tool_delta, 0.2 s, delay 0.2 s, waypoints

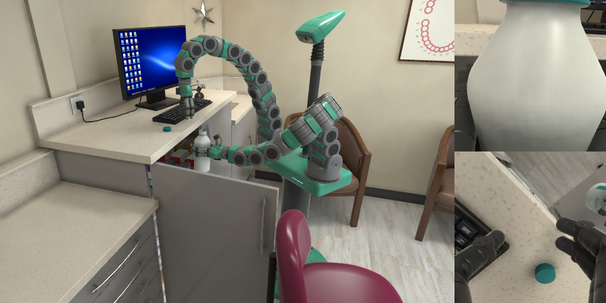R -205 466 1481, -2 100 -2, 49 -1 -87, 55, tips 0 -37 145, 12 36 147, -12 36 147. L -154 575 1322, -92 -1 40, 40 0 92, 23, tips 0 27 143, 12 -13 144, -12 -13 144. Camera 1641, 0 41 91, 100 0 0

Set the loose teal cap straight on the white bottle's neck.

R439516504500496504501t500499500i500501500m500501500 L427501499502498500486t500483495i500509498m500510497
